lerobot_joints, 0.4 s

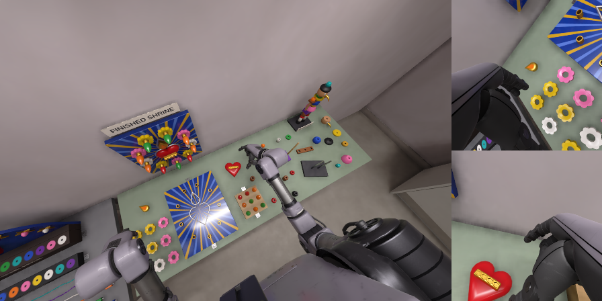R joints -12 8 113 16 -62 23, 428 -258 123, 5 37 -93, 97 -22 -4, 65, tips 15 -8 124, 25 101 126, 5 44 75, -11 40 66, -27 38 60. L joints -15 3 140 -10 -108 -12, 277 328 226, -34 28 -90, -93 1 36, 96, tips 15 12 123, 26 -105 124, 5 -106 125, -16 -106 122, -40 -102 103. Torso joints 577. Base. Head -28 66. Camera 213 -28 887, 36 -19 -91, -47 -88 0
{"right_j1.pos": -11.8, "right_j2.pos": 8.1, "right_j3.pos": 113.4, "right_j4.pos": 16.2, "right_j5.pos": -62.1, "right_j6.pos": 22.6, "right_grip.pos": 68, "right_thumb_x.pos": 15.1, "right_thumb_y.pos": -8.3, "right_thumb_z.pos": 123.9, "right_index_x.pos": 25.4, "right_index_y.pos": 100.7, "right_index_z.pos": 125.5, "right_middle_x.pos": 5.0, "right_middle_y.pos": 43.7, "right_middle_z.pos": 74.5, "right_ring_x.pos": -11.3, "right_ring_y.pos": 39.6, "right_ring_z.pos": 66.2, "right_little_x.pos": -27.0, "right_little_y.pos": 37.6, "right_little_z.pos": 59.6, "left_j1.pos": -14.7, "left_j2.pos": 3.0, "left_j3.pos": 139.5, "left_j4.pos": -10.1, "left_j5.pos": -107.8, "left_j6.pos": -11.9, "left_grip.pos": 100, "left_thumb_x.pos": 15.0, "left_thumb_y.pos": 12.0, "left_thumb_z.pos": 123.1, "left_index_x.pos": 25.9, "left_index_y.pos": -105.5, "left_index_z.pos": 124.4, "left_middle_x.pos": 5.0, "left_middle_y.pos": -106.2, "left_middle_z.pos": 125.3, "left_ring_x.pos": -16.1, "left_ring_y.pos": -106.3, "left_ring_z.pos": 121.7, "left_little_x.pos": -39.7, "left_little_y.pos": -102.0, "left_little_z.pos": 103.2, "t1.pos": 576.7, "forward.pos": 0.0, "left.pos": 0.0, "turn_left.pos": 0.0, "pan.pos": -27.9, "tilt.pos": 65.9}

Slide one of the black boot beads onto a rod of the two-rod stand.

{"right_j1.pos": -15.6, "right_j2.pos": 3.6, "right_j3.pos": 116.7, "right_j4.pos": 0.7, "right_j5.pos": -61.2, "right_j6.pos": 39.5, "right_grip.pos": 43, "right_thumb_x.pos": 15.3, "right_thumb_y.pos": 9.3, "right_thumb_z.pos": 124.4, "right_index_x.pos": 23.8, "right_index_y.pos": 83.8, "right_index_z.pos": 125.9, "right_middle_x.pos": 5.0, "right_middle_y.pos": 43.0, "right_middle_z.pos": 75.2, "right_ring_x.pos": -11.2, "right_ring_y.pos": 39.7, "right_ring_z.pos": 66.1, "right_little_x.pos": -26.7, "right_little_y.pos": 37.4, "right_little_z.pos": 60.0, "left_j1.pos": -14.8, "left_j2.pos": 3.1, "left_j3.pos": 139.5, "left_j4.pos": -10.1, "left_j5.pos": -107.7, "left_j6.pos": -11.9, "left_grip.pos": 100, "left_thumb_x.pos": 15.0, "left_thumb_y.pos": 12.0, "left_thumb_z.pos": 123.1, "left_index_x.pos": 25.9, "left_index_y.pos": -105.4, "left_index_z.pos": 124.4, "left_middle_x.pos": 5.0, "left_middle_y.pos": -106.2, "left_middle_z.pos": 125.3, "left_ring_x.pos": -16.1, "left_ring_y.pos": -106.3, "left_ring_z.pos": 121.7, "left_little_x.pos": -39.7, "left_little_y.pos": -102.0, "left_little_z.pos": 103.2, "t1.pos": 576.7, "forward.pos": 0.0, "left.pos": -0.1, "turn_left.pos": 0.0, "pan.pos": -27.9, "tilt.pos": 65.9}
